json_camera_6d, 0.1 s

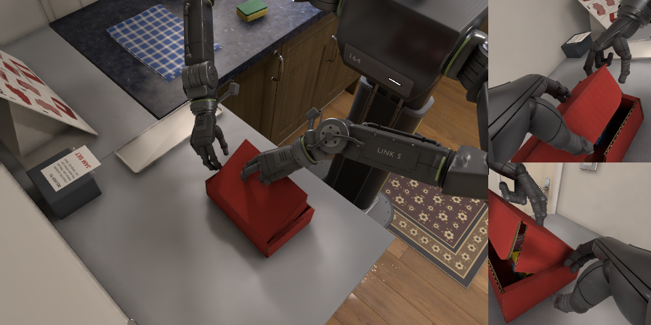R -55 -9 950, 40 76 52, -32 64 -69, 42, tips 13 13 104, 20 68 105, 5 66 105, -8 34 56, -18 33 50. L 43 22 878, -23 41 88, 95 -11 30, 69, tips 13 -1 105, 20 -82 106, 5 -83 106, -8 -34 53, -18 -33 48. Base. Camera 841, 2 -57 -82
{"right": {"position": [-0.055, -0.009, 0.950], "rotation": [0.859, -0.108, -0.501, -0.323, 0.644, -0.693], "gripper": 0.042, "thumb": [0.013, 0.013, 0.104], "index": [0.020, 0.068, 0.105], "middle": [0.005, 0.066, 0.105], "ring": [-0.008, 0.034, 0.056], "little": [-0.018, 0.033, 0.050]}, "left": {"position": [0.043, 0.022, 0.878], "rotation": [-0.223, -0.903, 0.367, 0.948, -0.113, 0.297], "gripper": 0.069, "thumb": [0.013, -0.001, 0.105], "index": [0.020, -0.082, 0.106], "middle": [0.005, -0.083, 0.106], "ring": [-0.008, -0.034, 0.053], "little": [-0.018, -0.033, 0.048]}, "base": [0.000, 0.000, 0.000]}

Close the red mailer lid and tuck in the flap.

{"right": {"position": [-0.054, -0.006, 0.954], "rotation": [0.858, -0.103, -0.503, -0.321, 0.657, -0.682], "gripper": 0.043, "thumb": [0.013, 0.013, 0.104], "index": [0.019, 0.070, 0.106], "middle": [0.005, 0.065, 0.105], "ring": [-0.008, 0.034, 0.055], "little": [-0.018, 0.033, 0.050]}, "left": {"position": [0.041, 0.026, 0.880], "rotation": [-0.227, -0.902, 0.367, 0.947, -0.116, 0.301], "gripper": 0.054, "thumb": [0.012, -0.005, 0.105], "index": [0.020, -0.080, 0.106], "middle": [0.005, -0.083, 0.106], "ring": [-0.008, -0.035, 0.053], "little": [-0.018, -0.033, 0.048]}, "base": [0.000, 0.000, 0.000]}
